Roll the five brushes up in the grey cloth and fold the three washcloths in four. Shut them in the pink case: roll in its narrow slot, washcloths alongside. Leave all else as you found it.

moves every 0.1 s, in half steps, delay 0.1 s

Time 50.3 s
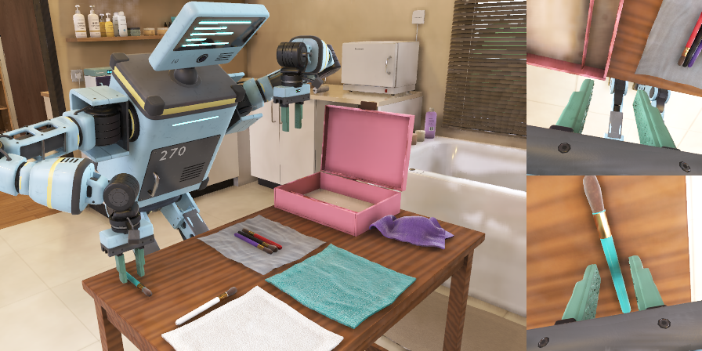C518 R418638482500600500425500434033e344563482 L520570578500600500428500431044e552526647

hold
hold
hold
R502500501500500500474
hold
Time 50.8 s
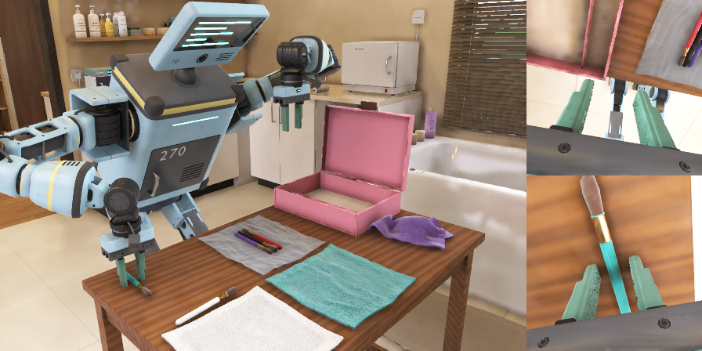C518 R418639482500600500425500434033e344564482 L520570578500600500428500431044e552526647

hold
hold
hold
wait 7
R500478500
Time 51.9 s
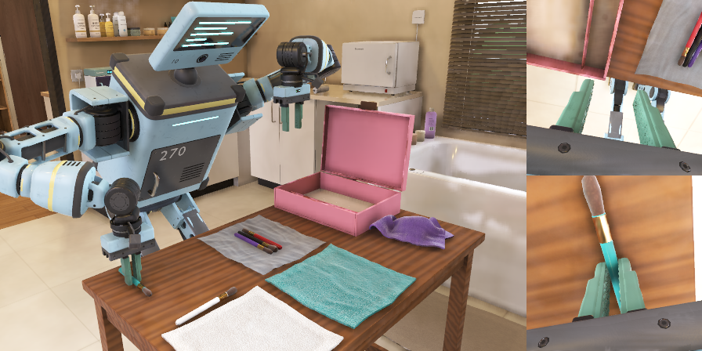C518 R418639482500600500425500434011e344564482 L519570578500600500428500431044e552526647

R502458501
R505450506
R510454510
R521464515
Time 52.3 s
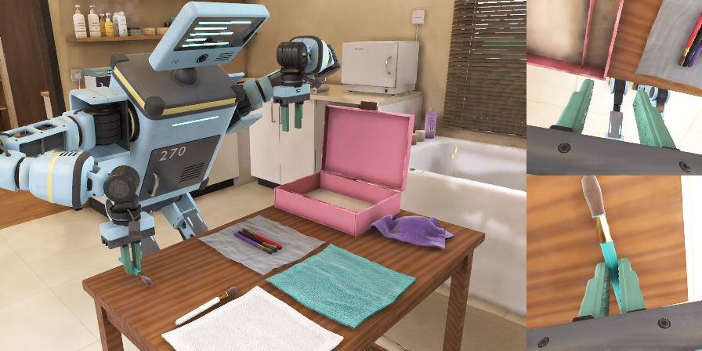C518 R419631483500600500425500434011e343562482 L519570578500600500428500431044e552526647

R533474523
R546482532
R557484537
R567488544
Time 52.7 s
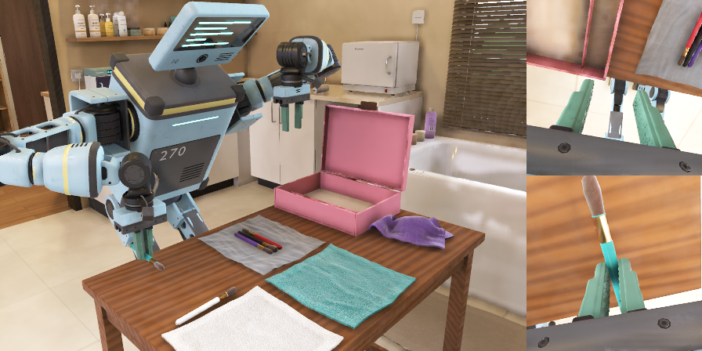C518 R427626489500600500425499434011e349562479 L519570578500600500428500431044e552526647

R572490547e588502471
R575490550e598498475
R577492551e597500479
R575496550e597504487
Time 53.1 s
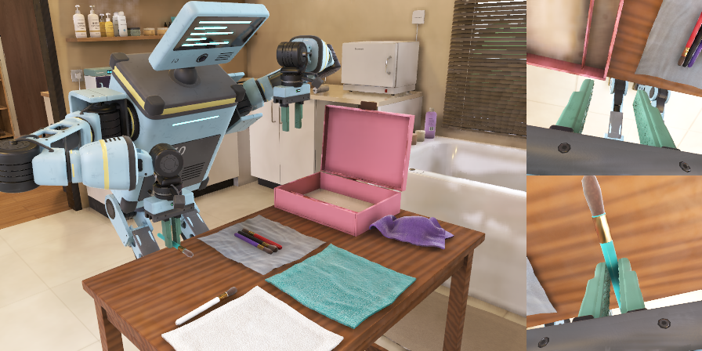C518 R442623499499600500425499434011e368562472 L520570578500600500428500431044e552526647

R575496547e595502493
R570498543
R565502543
R566504541
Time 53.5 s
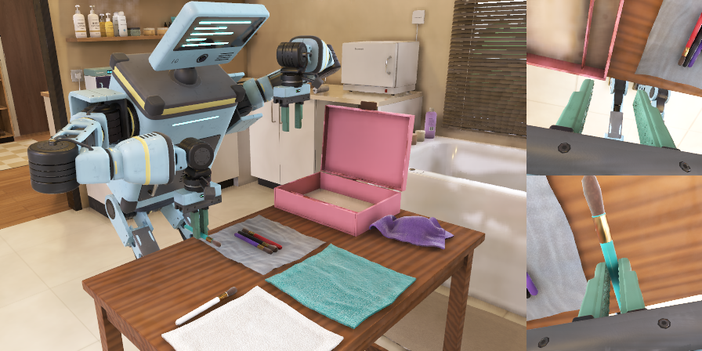C518 R458623509499600500425499434011e389563471 L520570578500600500428500431044e552526647

R569506541
R568510542
R568512542499502497500
R565514540
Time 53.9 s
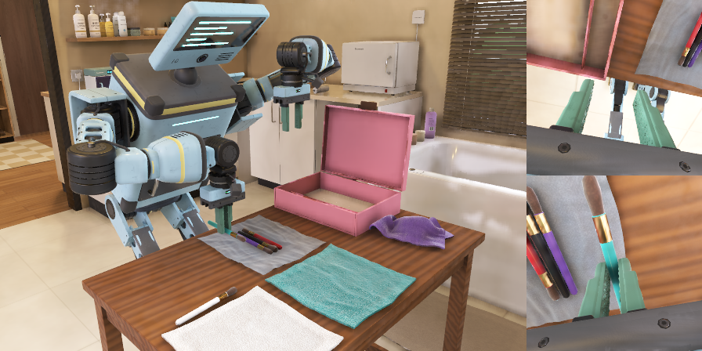C518 R472624519499600500425499434011e407565474 L520570578500600500428500431044e552526647

R562516540
R556520539e564506530
R551520535
R542522531
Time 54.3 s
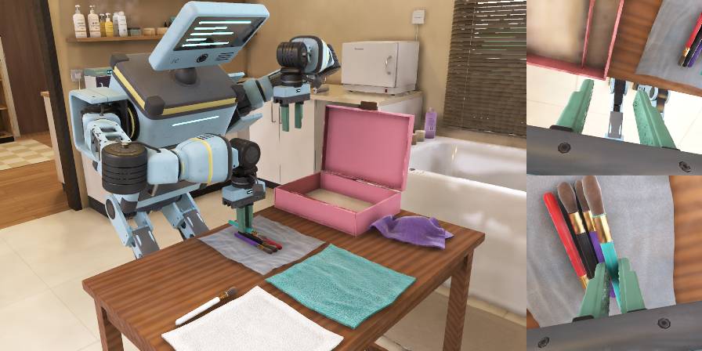C518 R485628527500600500424500435011e422568480 L520570578500600500428500431044e552526647

R529526525
R520528516
R512528511
R505516506
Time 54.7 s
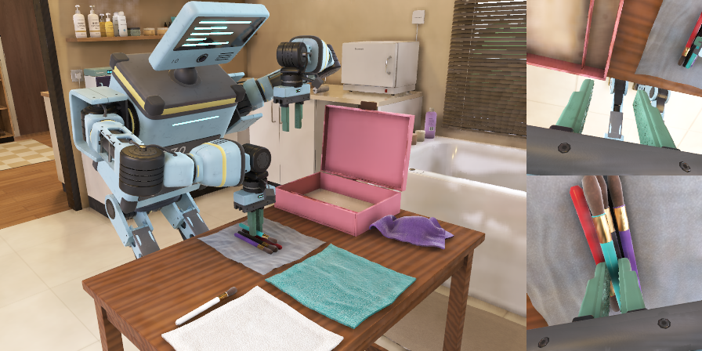C518 R491634532500600500424500435011e430571485 L519570578500600500428500431044e552526647

hold
R500500500
hold
R500500500500500500510
